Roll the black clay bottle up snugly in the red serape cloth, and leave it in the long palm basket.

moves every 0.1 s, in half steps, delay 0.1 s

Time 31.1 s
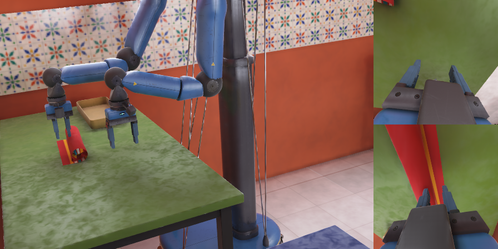C519 R370637637500600500406500466032e435577685 L436635595500600499592500540073e512591613

R557486522500500500524
R575494528
R582500530500500500521
R577510528
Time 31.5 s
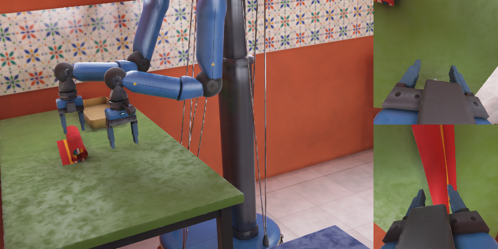C519 R385635643499600500406500466070e448584692 L436635595500600499592500540073e512591613

R563518524
R538526514
R510526503
R487516495
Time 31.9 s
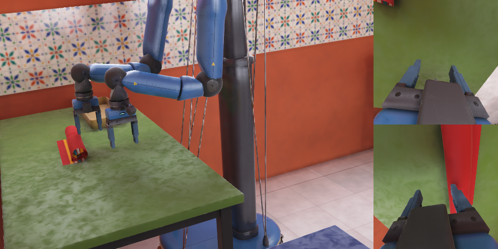C519 R394639646500600500406500466071e455587697 L436635595500600499592500540073e512591613

R473504491
R460500486
R450502481
R446508480
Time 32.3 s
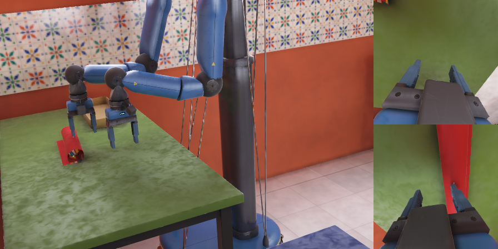C519 R386639643499600500406499466071e448585693 L436635595500600499592500540073e512591613

R444510480
R446516481
R450524483
R460538486
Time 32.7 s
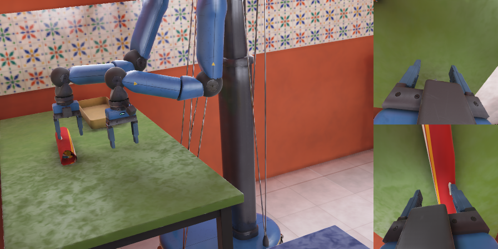C519 R375640639499600500406499466072e441581688 L436635595500600499592500540073e512591613

R471546489
R488546497
R496536500500500500460
R494518499500500500460
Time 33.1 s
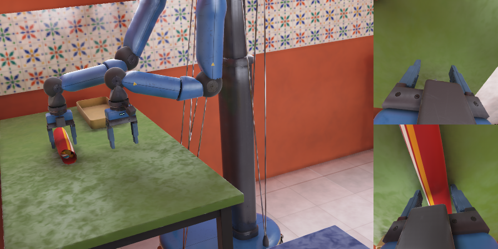C519 R369649637500600500406500466071e433576684 L436635595500600499592500540073e512591613

R492506497500500500460
R492500497
R496502498500500500460
R498502498500500500490
